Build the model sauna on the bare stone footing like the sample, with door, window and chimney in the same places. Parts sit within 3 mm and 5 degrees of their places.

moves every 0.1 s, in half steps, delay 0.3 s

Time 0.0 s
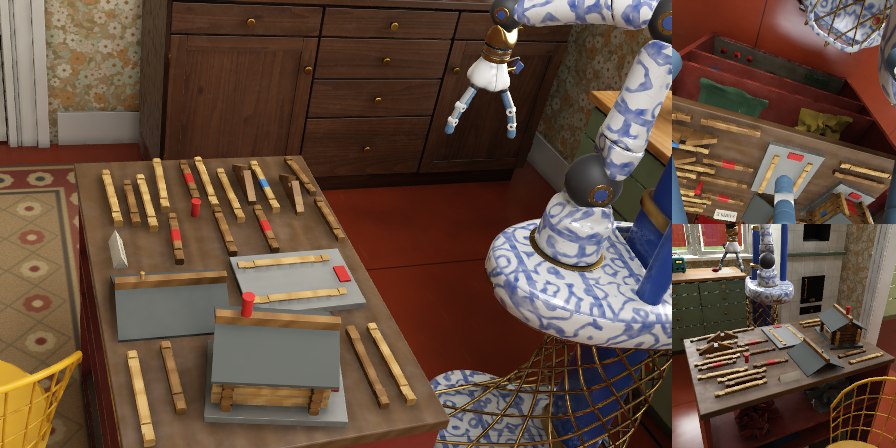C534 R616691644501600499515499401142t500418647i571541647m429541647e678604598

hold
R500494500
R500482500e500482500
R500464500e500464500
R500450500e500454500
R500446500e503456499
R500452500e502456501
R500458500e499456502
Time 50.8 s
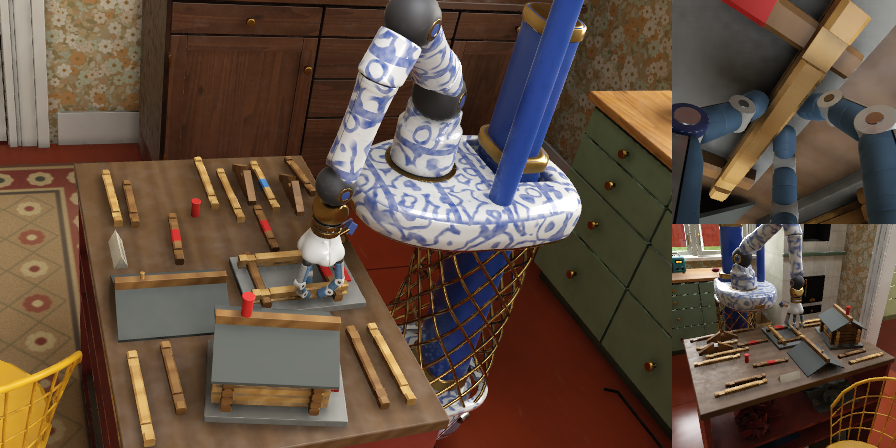C534 R538755561498600501536502407021t500479647i515510645m486509645e558615575

Rt500499500i501501500m498501500
Rt500498500i502501500
Rt500498500i503501500m497501500
Rt500498500
Rt500499500m497502500
R499498502i502501501m497502501
R499486502i502501501m497502501
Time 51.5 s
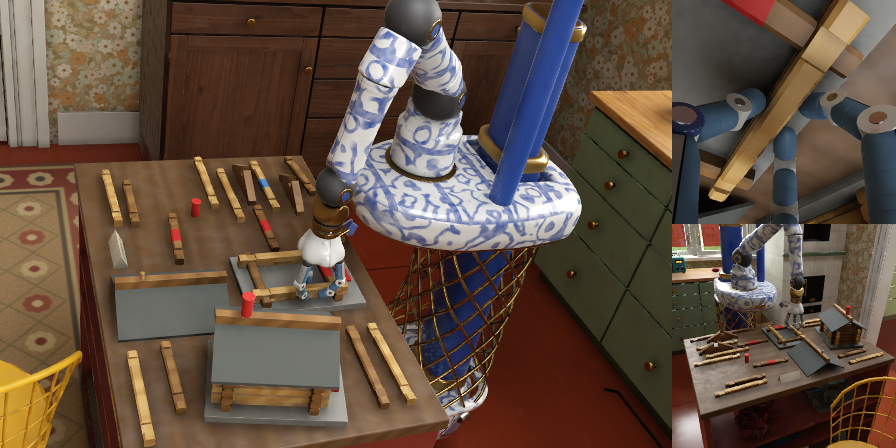C534 R538755561498600501536502407026t500476647i517511646m484510646e558615575

R498472506500504500500t500498500i504502501m495502501
R491462520500516500500i504502500
R482462538500532500500
R466468564498554499500t500499500i502501500m498501500
R456478586498572499500e478478543
R449486601498582499500
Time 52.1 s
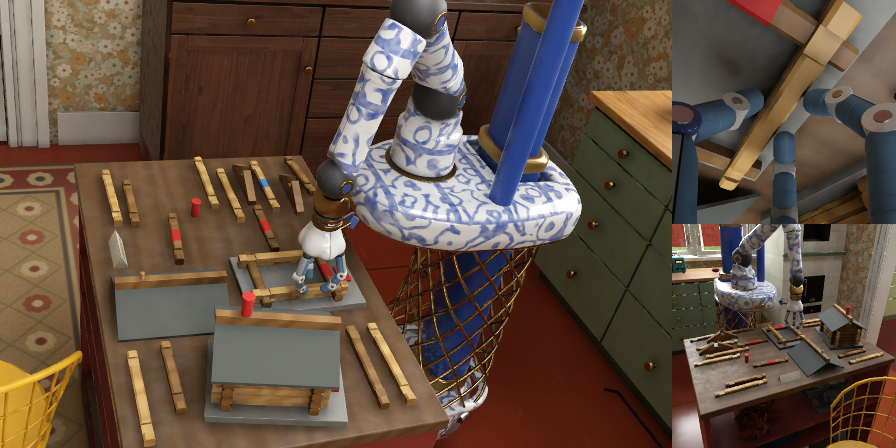C534 R537750563498600501532502405035t500474647i521513646m478513647e560611578

R448492604500586500500
R447498606500588500500
R447506606501588498500
R448516603501584498500
R453524596500578500500
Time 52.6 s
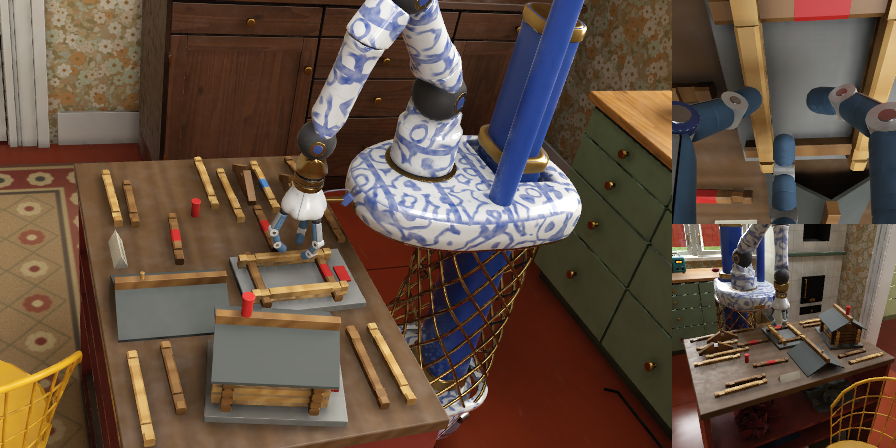C534 R526745584499600500470500405038t500473647i523514646m477514647e553606590

R460526581500566500500e445524534
R467524567500556500500e455524524
R478522543500538500500
R487522525500522500500
R494514511
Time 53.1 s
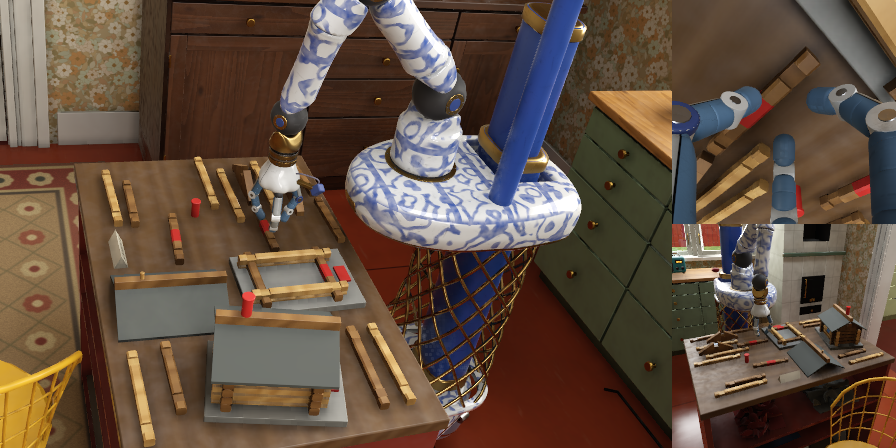C534 R514749609501600500414500449038t500473647i523514646m477514647e539610601

hold
R500500500501500503500
hold
R500500500500500500500
hold
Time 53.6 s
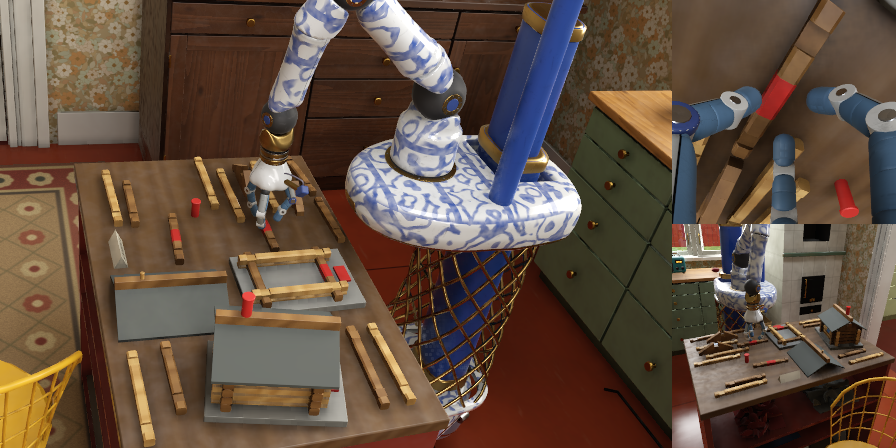C534 R510754615501600500406501466038t500473647i523514646m477514647e532614605

hold
R500516500
R500534500t500504500i498499500m503498500
R500538500t500506500i496497500m504497500
R500528500t500506500m504497500
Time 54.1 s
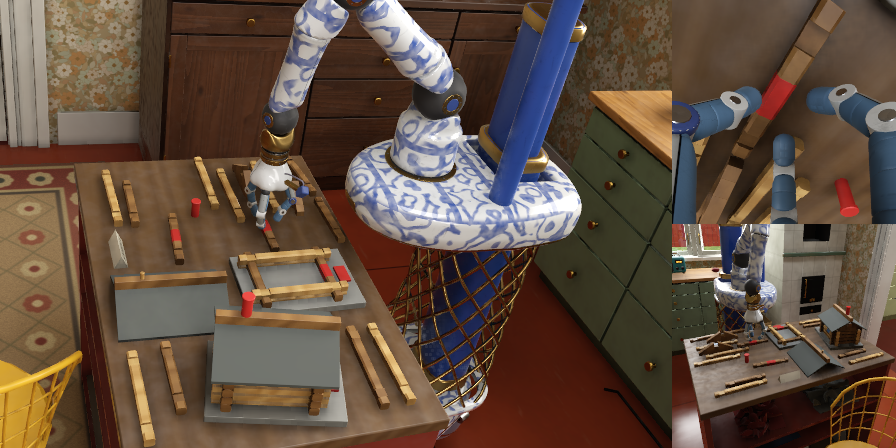C534 R510754615501600500406500466038t500473647i523514646m477514647e532614605

R500514500t500505500i496497500m505497500
Ri496498500m504498500
R500500500t500503499i498499499m503499499
Rt500506497i495496497m505496497
Rt500508496i494495496m507495496
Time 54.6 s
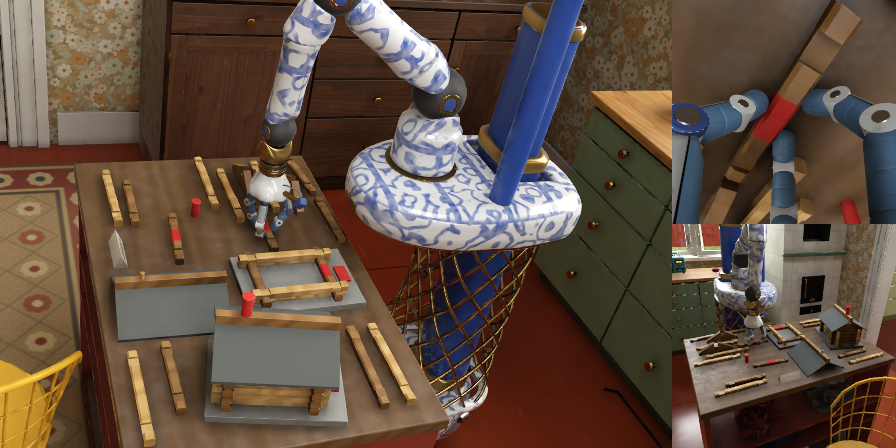C534 R510761615501600500406501466028t500479647i520511646m480511647e526619609

Rm505495497
Rt500508497i495495498m505494497
Ri495496498m505495497
hold
hold
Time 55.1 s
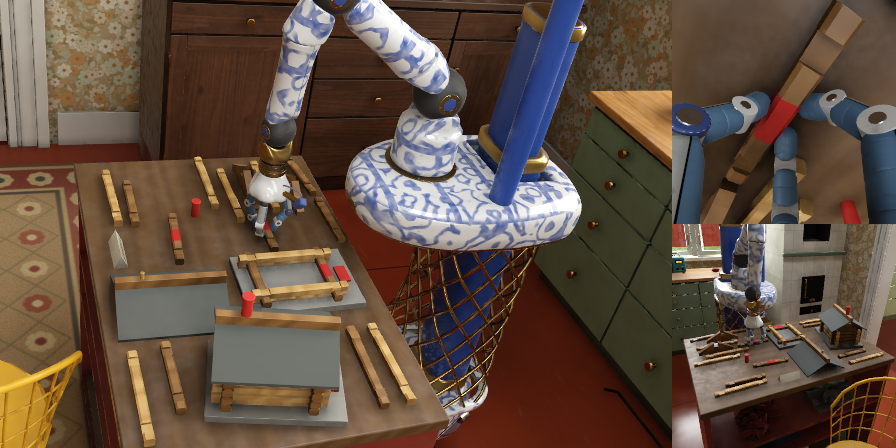C534 R510761615500600500406500466022t500481646i516511645m485511645e526619609

R500486500
R501472498t500506498i498495499m503496499
R507460492m502496499
R516454486i499496499
R527446472501500498500i498497499
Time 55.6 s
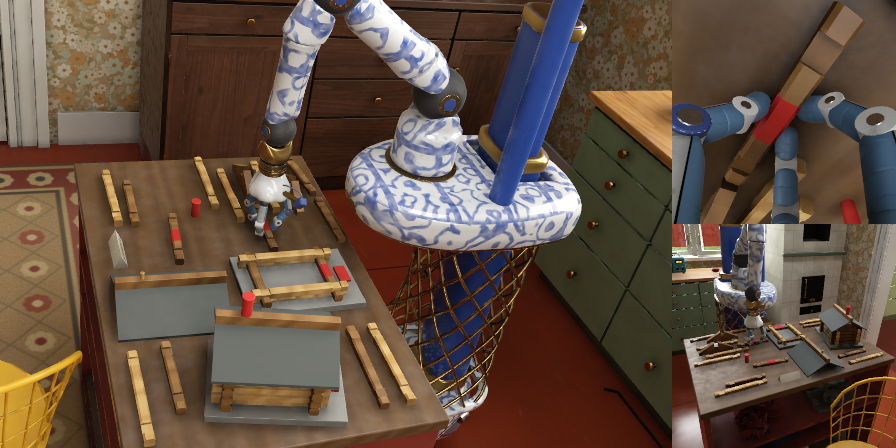C534 R510760615500600500406500466020t500481647i514511645m486510645e527618609

R542440454
R560452432503500497500
R574470418
R581486410501500496500
R583496411501500496500e575496444
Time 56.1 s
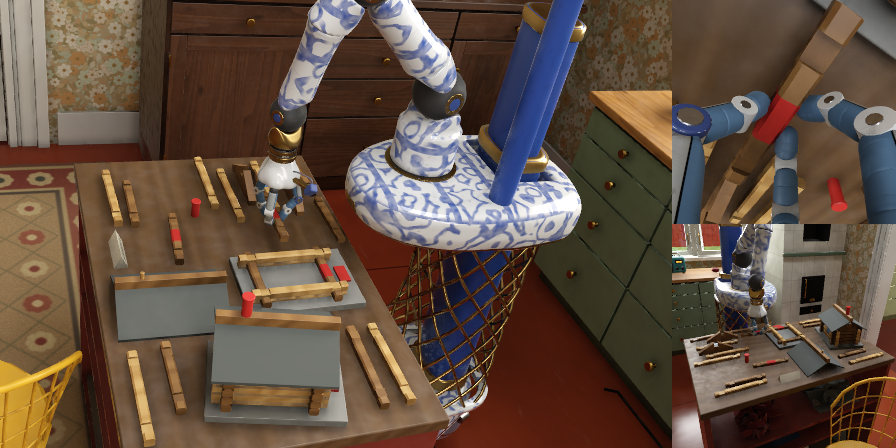C534 R516747609501600500406501466021t500480647i514510645m486510645e541608600

R577504417501500496500
R567510426501500496500
R553516442
R539522457t500506498i499497499m502497499
R521526476499500497500
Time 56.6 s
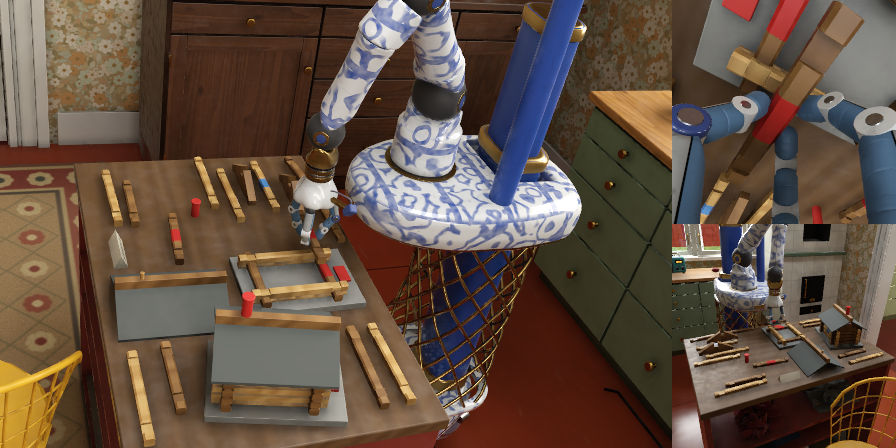C534 R536744588503600502406504467021t500480647i514511645m486510645e562605586

R508526490
R501516498
hold
hold
R500504500499500497500
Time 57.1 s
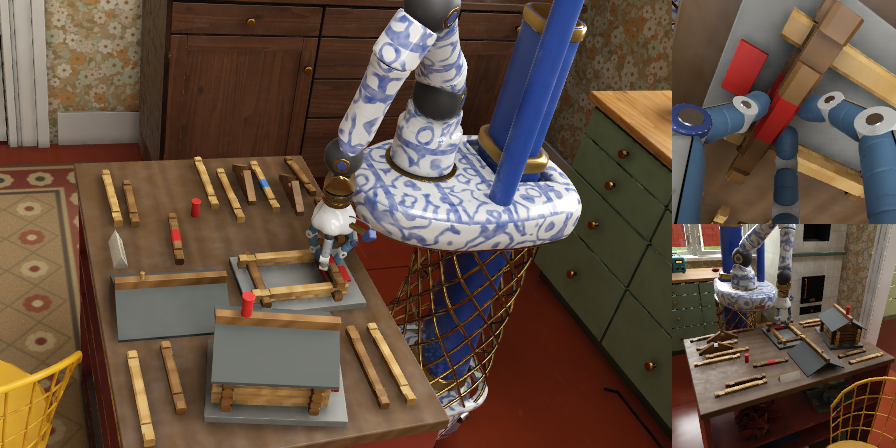C534 R545749579505600503406506467021t500480647i514511645m486511645e564609579

R498508499
R497506501499498497500
R499504502
R500504500
R500504500
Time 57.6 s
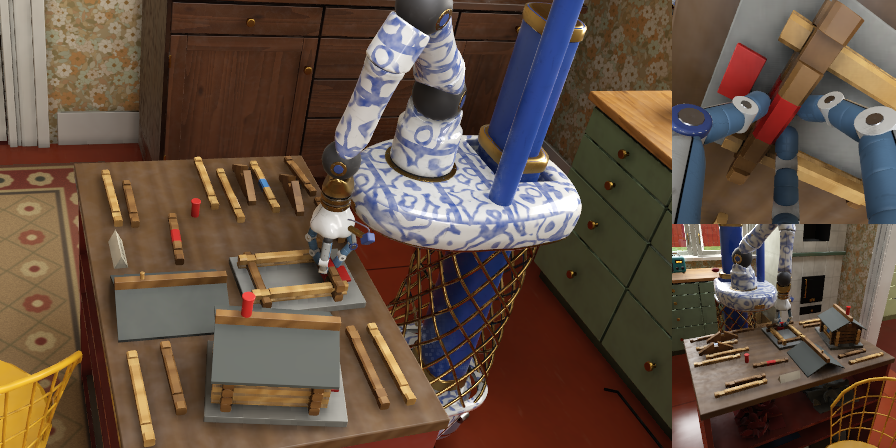C534 R545751578506600502406507467021t500481647i514511645m486511645e561610579

R500504500
R500504500
R500504500
hold
hold
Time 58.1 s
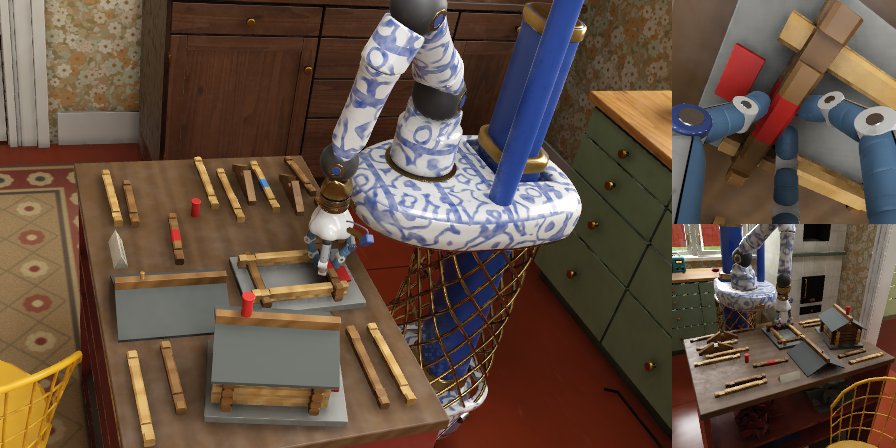C534 R544752578507600502406507466020t500481647i514511645m486511645e559611579

R502500501
R502498501
R502498501
hold
R497500501
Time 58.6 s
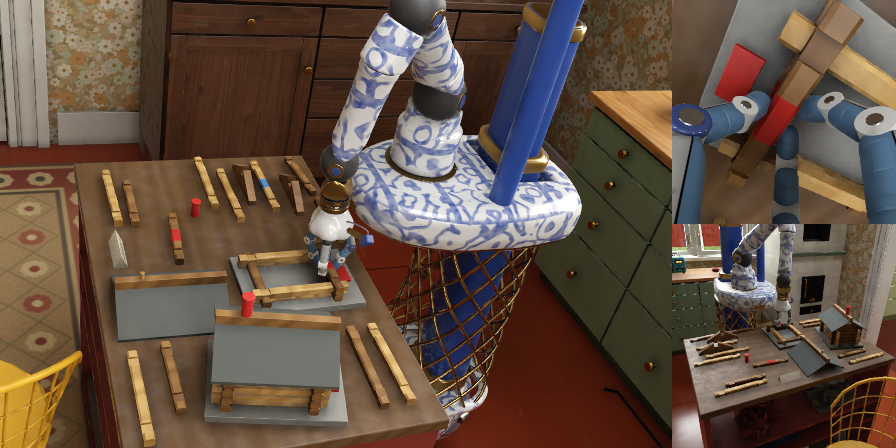C534 R545752578507600502406507466020t500481647i514511645m487511645e559611579

hold
hold
R499500497
hold
hold
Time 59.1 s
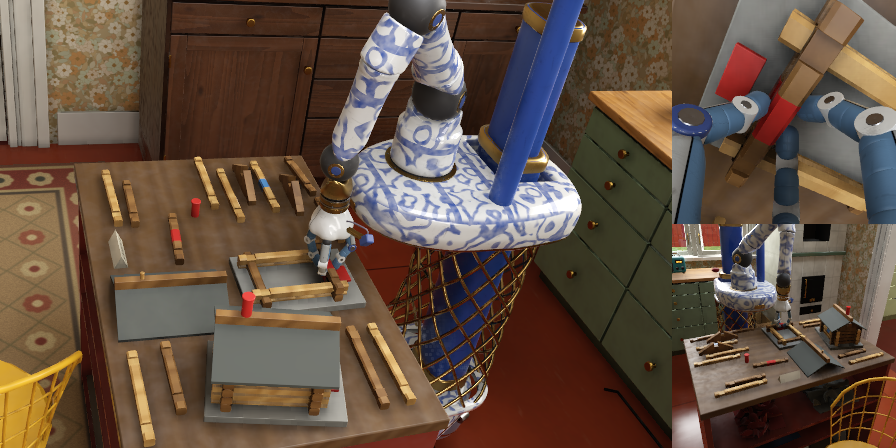C534 R544752579507600502406507466020t500481647i514511645m487511645e559611579

R503500499
hold
R502500501
R501500503
hold
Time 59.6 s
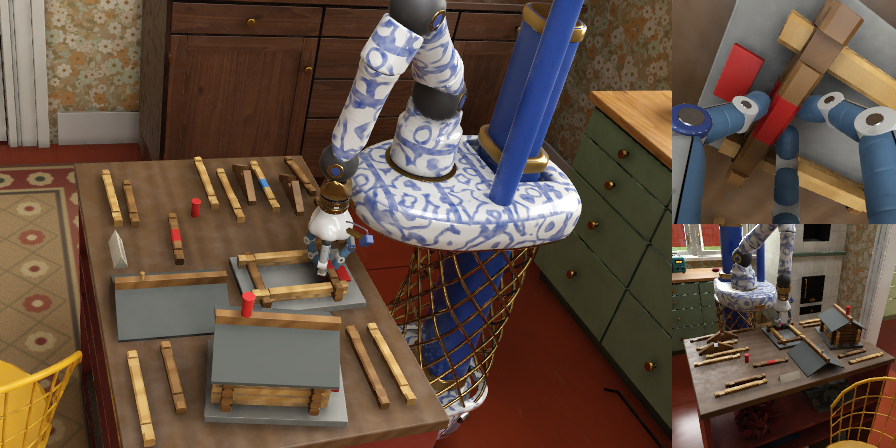C534 R544752578507600502406507466020t500481647i514511645m487511645e559611579

hold
hold
R497500501500502500500
R497502501
Rt500503498i501498500m499498500
Rt500499499i504500501m495500501
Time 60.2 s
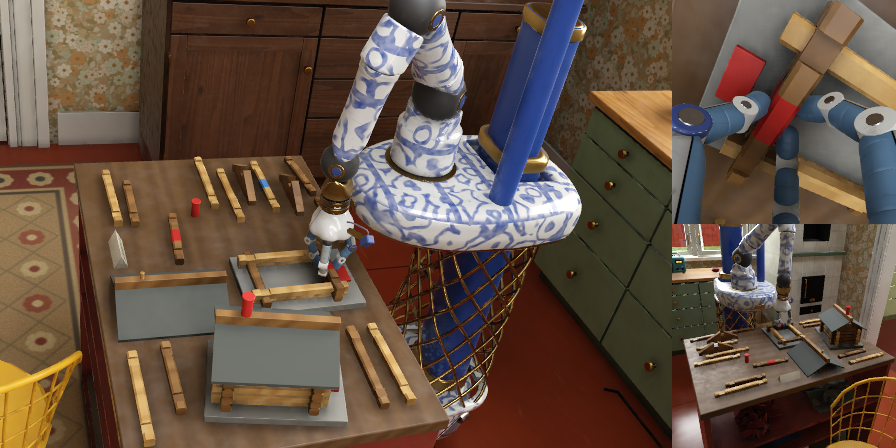C534 R545752578507600502406507466020t500481647i514511645m487511645e559611579

Rt500496499i507501501m493501501
Rt500496500i507501502m492501502
Rt500496500i506501501m494501501
R500498500t500498500i502501500m497501500
R500486500i500501500
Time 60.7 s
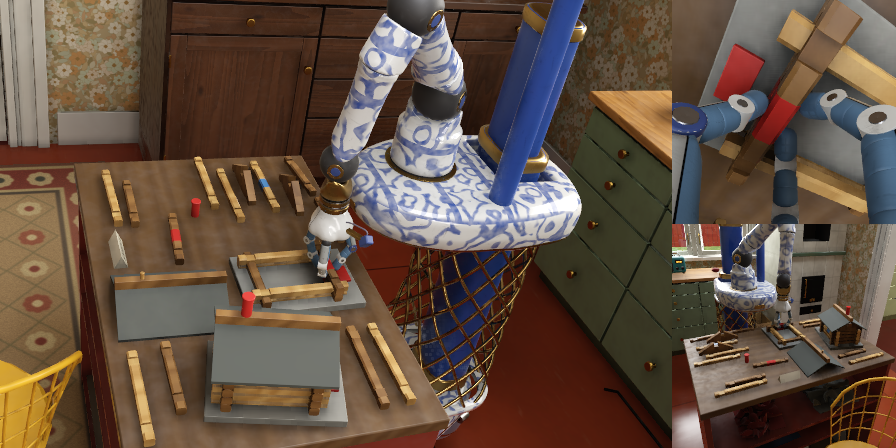C534 R544753578507600502406507467027t500478646i518511646m482511646e559611579

R495474502t500498500i502502500m498502500
R478468509499500502500
R455470518t500498500
R428476529499500504500e490496511
R405486538501500504500e468506512
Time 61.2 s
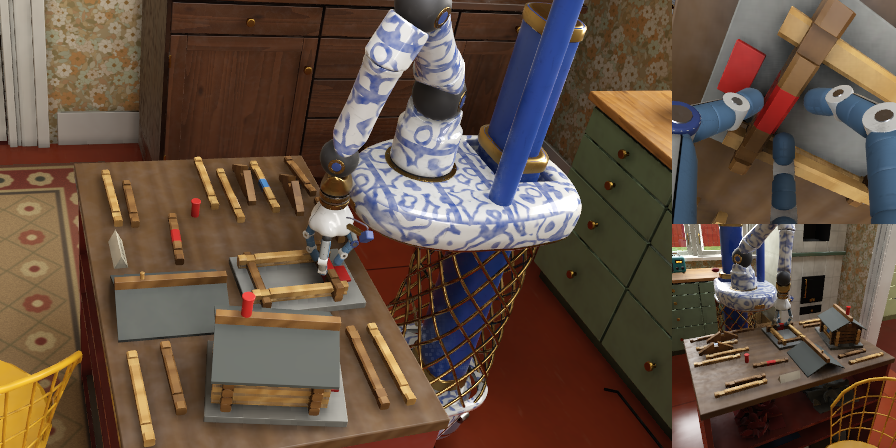C534 R544749579507600502406507467035t500474646i522513646m478513646e561609580

R391492544500500506500e450514516
R383496547498500506500e443518518
R382498549497500508500e438522518
R382500549
R383502547500500506500
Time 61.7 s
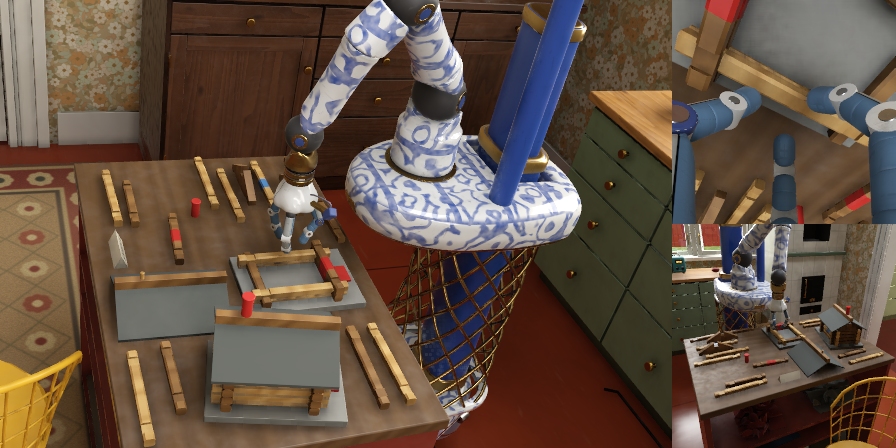C534 R521745587503600501406503467038t500473646i524514647m477514647e556609584

R383502547499500508500
R383502547497502508500
R383504547497502508500
R381506547497500508500
R384508545497500508500
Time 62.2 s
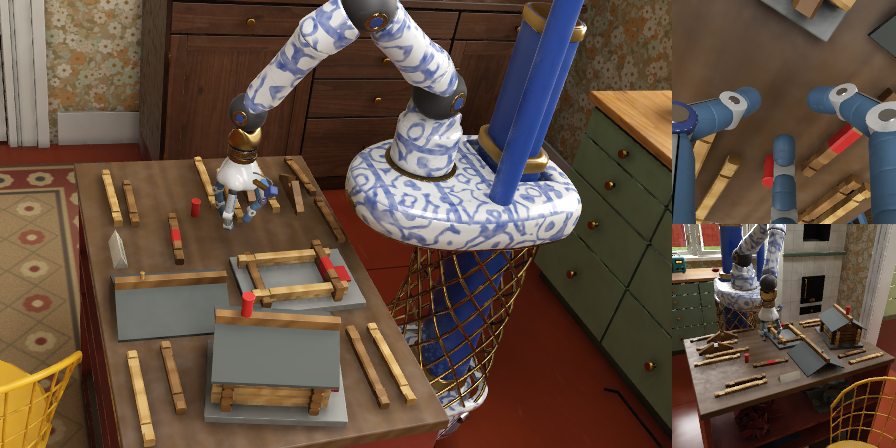C534 R491745599498600499406498467038t500473646i524514647m477514647e540616588

R384510545497500508500e443558528
R384512545499500508500
R389514543499500508500
R397516539497500508500
R411514534497500508500
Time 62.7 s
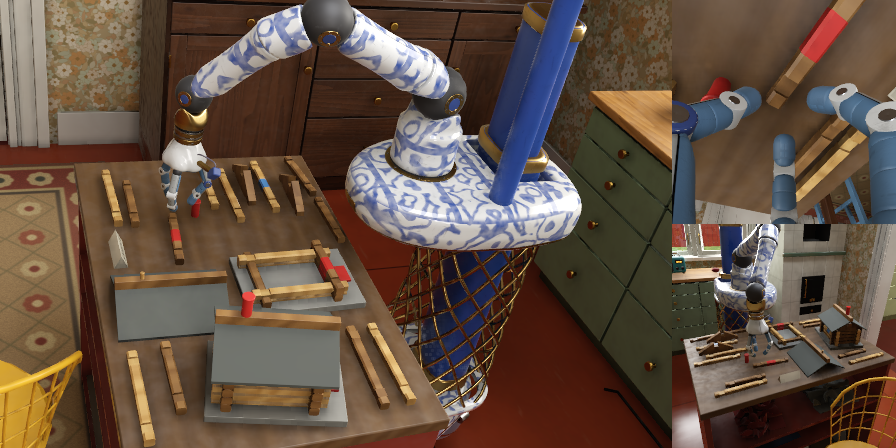C534 R460747611494600497406493467038t500473646i524514647m477514647e524629596

R428514527497500508500
R452516517
R471520509
hold
R496504499
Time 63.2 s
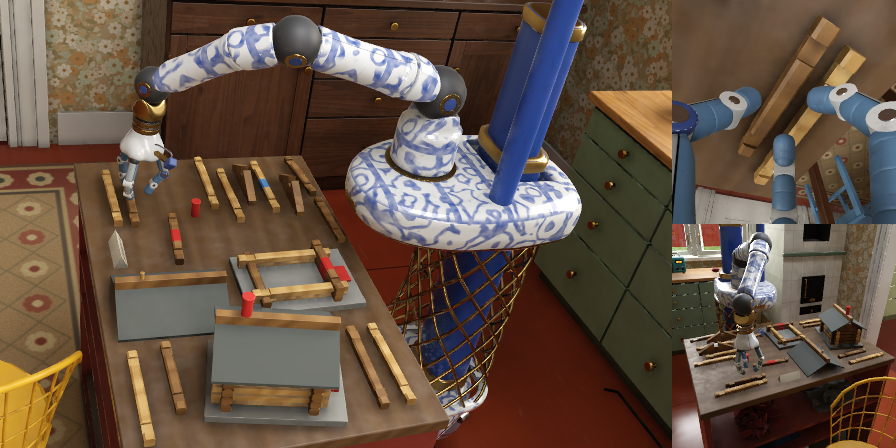C534 R437751620490599496406489468038t500473646i524514647m477514647e512646606

hold
R500500500
R500502500
R502510501
R502520501
R502524501
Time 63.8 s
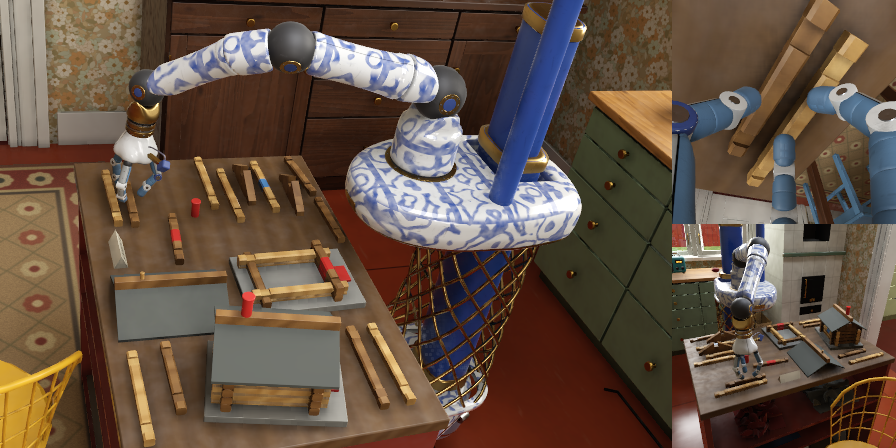C534 R434753621489599496406488468038t500473646i524514647m477514647e510650608

R502524501
R500522500
R500520500t500502500i498499500m502498500
R498512499t500505500i496497500m504497500
R498504499
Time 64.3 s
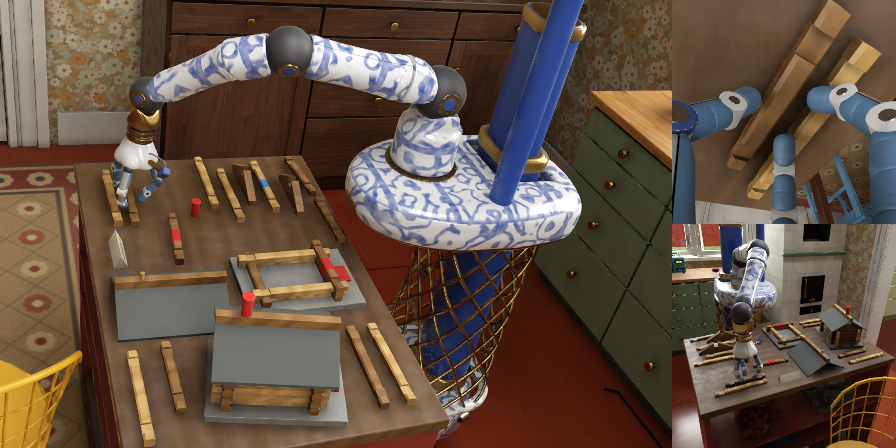C534 R434758621489599496406488468038t500473646i524514647m477514647e509653609

Rt500505500i496497500m505497500
Rt500505500i495498500m505498500
Rt500505500i495498500m505497500
Rt500499500i495497500m500499500
Ri495496500
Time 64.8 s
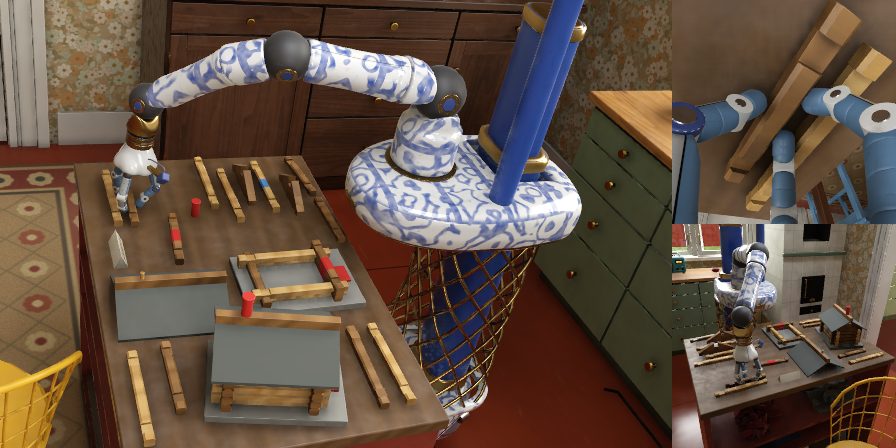C534 R434761621489599496406488468029t500478646i520511647m480511647e508655609

Ri495496499m499500499
Ri494496499
Rt500501500i498498499m501499500
Rt500505498i496497497m505497498
Rt500509497i493494495m509494496
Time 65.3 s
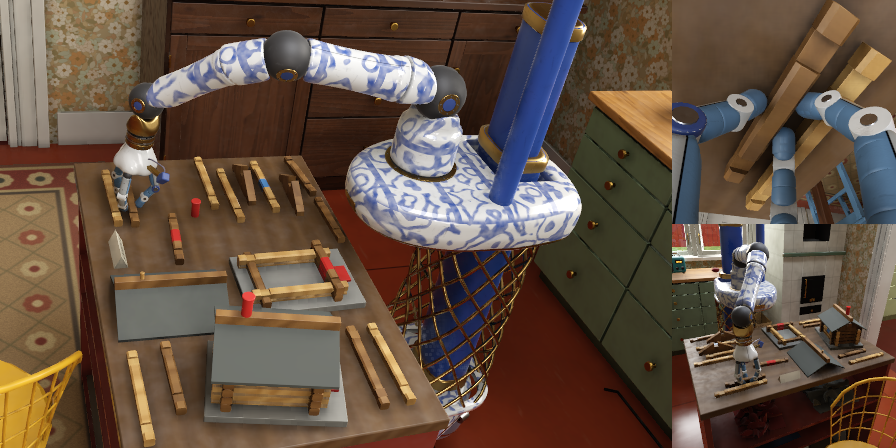C534 R434761621489599496406488468024t500477647i514509647m482510647e508655609

Rm508495496
Ri495494497m505496498
Rt500507497m502497499
Ri497494498m501497500
hold
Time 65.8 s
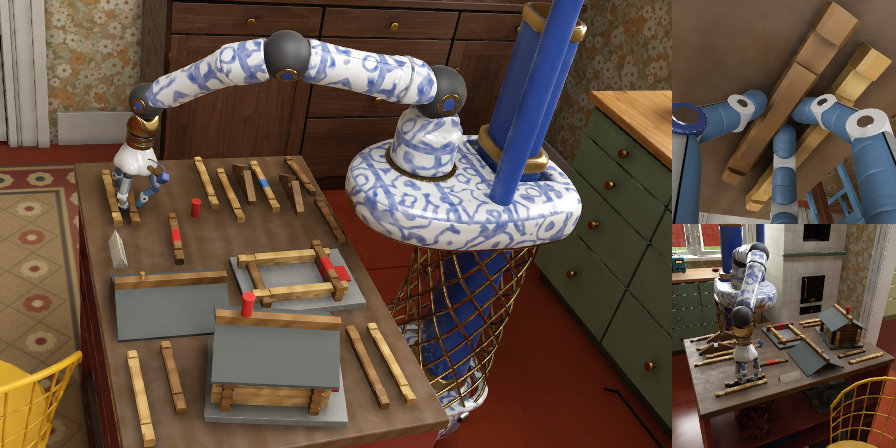C534 R434761621489599496406488468017t500478647i510508645m487508645e508655609

R500492500i498493498m500497499
R500480500t500506497i499494498m499497499
R508470495
R523470485t500506498i500494499m498497500
R541470468501500498500e525454460
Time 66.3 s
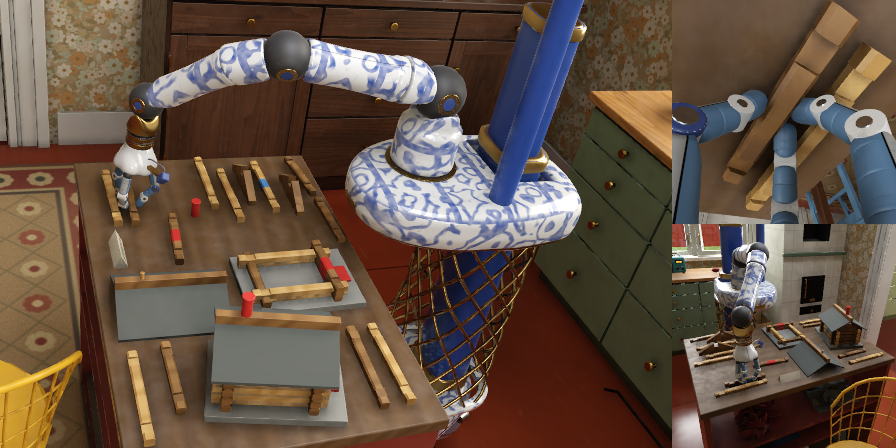C534 R434760621488599496406488468017t500478647i510508646m488508645e508655609

R563472450502500494500i500495499
R578474437502500494500m498498500
R588474432503500492500
R594474428503500492500
R597478424503498492500
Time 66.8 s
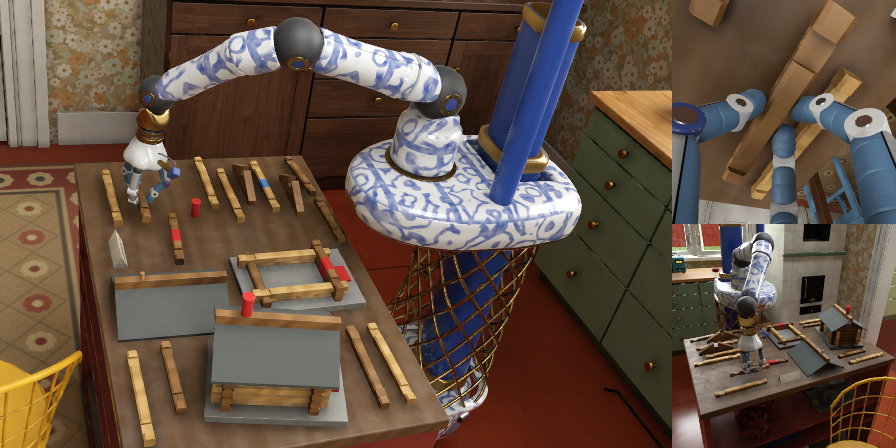C534 R442753615489599496406489468018t500477647i511507646m487508645e514644602

R598480423503498492500
R597480424503500491500e566460447
R597480424503500491500e570464449
R597480424501498492500e569466455
R597484424501498492500
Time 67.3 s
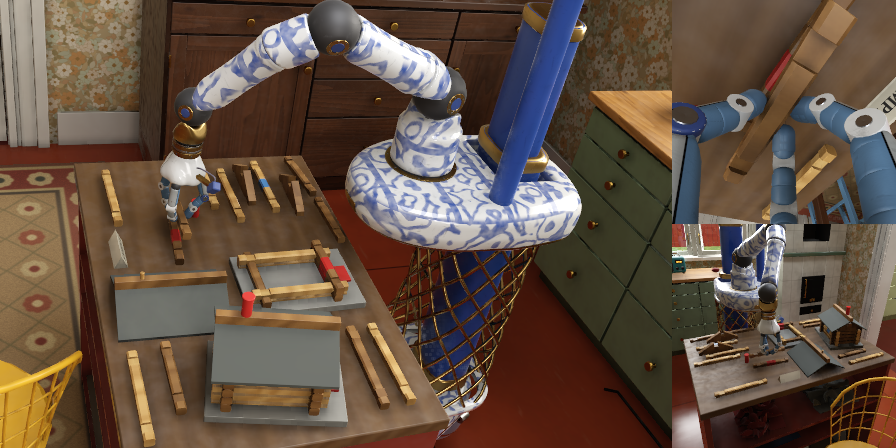C534 R466747597494600498406494466018t500477647i511507646m486508645e528629589

R595490426503500492500
R592500429503500492500
R584510437503500492500
R568518448
R551522459499498496500
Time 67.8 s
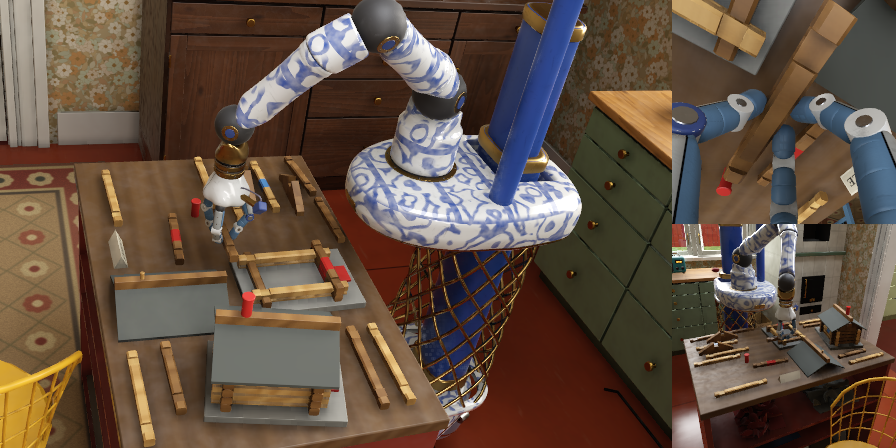C534 R492743578500600500406500466018t500477647i511507646m486508645e546620577

R535526474499498496500
R517528489
R504522495
R501510498
hold
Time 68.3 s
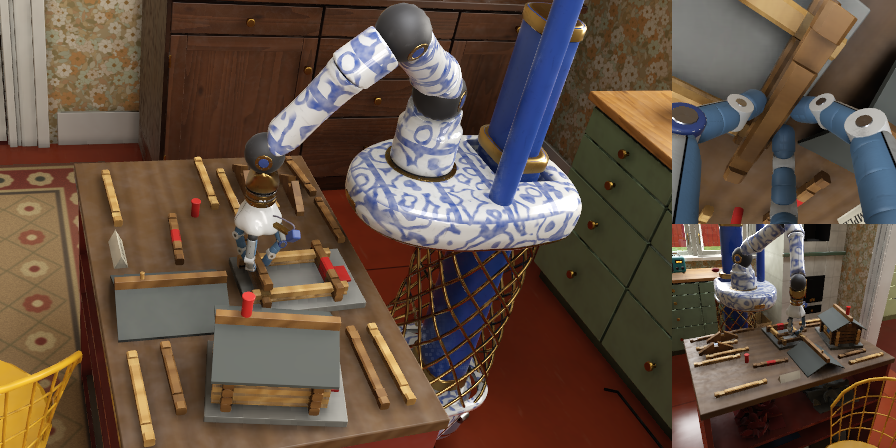C534 R508747566504600502406505465018t500477647i511507646m486508645e555621571

hold
hold
R499502502499502502500
R500504500501504503500
R500506500501502503500
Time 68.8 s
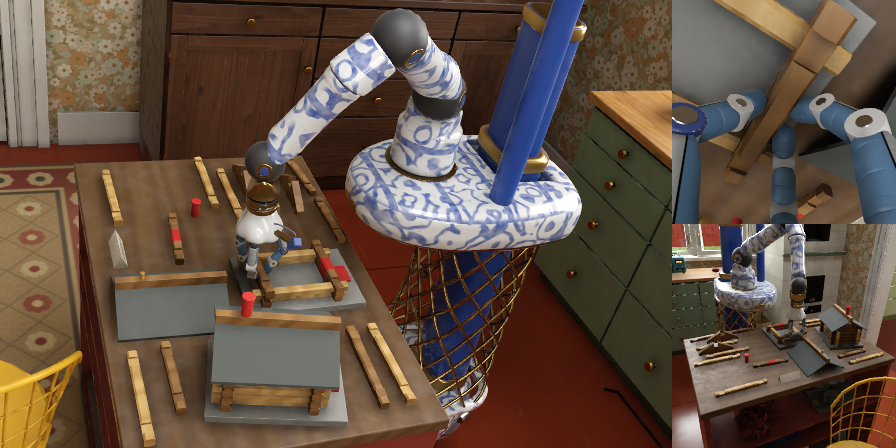C534 R509750565505600501406505465018t500477647i511507646m486508645e554622571

hold
R500504500
R500504500
R500506500
hold
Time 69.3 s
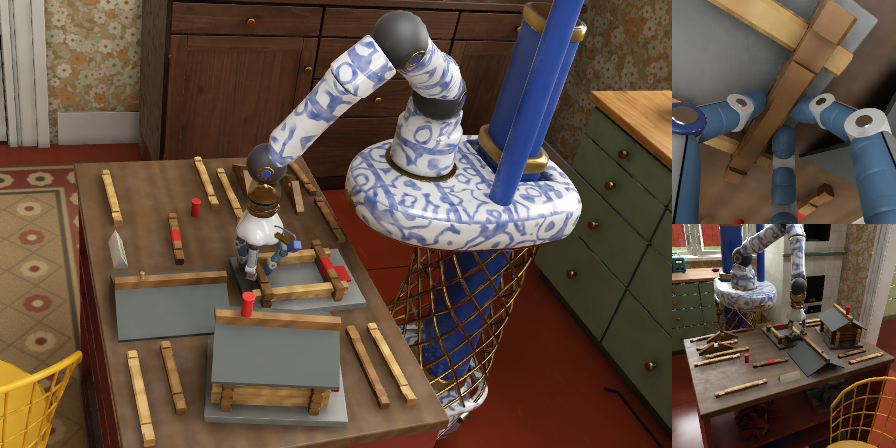C534 R509751565503600502406504466018t500477647i511507646m486508645e554623570

R500502500
hold
hold
hold
R500500500500502500500
R497502501
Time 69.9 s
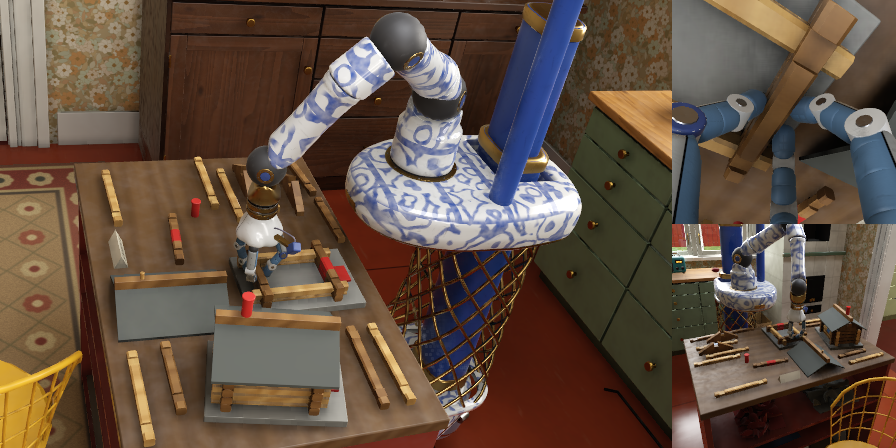C534 R509752565503600502406504466019t500477647i511507646m486508645e553624570

hold
Rt500505498i500497499
Rt500502499i500499500m500499500
Rt500499500i501500500m499500500
Rt500499500i501501500m498501500
Rt500498500i502501500
Rt500498500i503501500m497502500
Rt500497500i503501500m497502500
Rt500499500i505502501m497502501
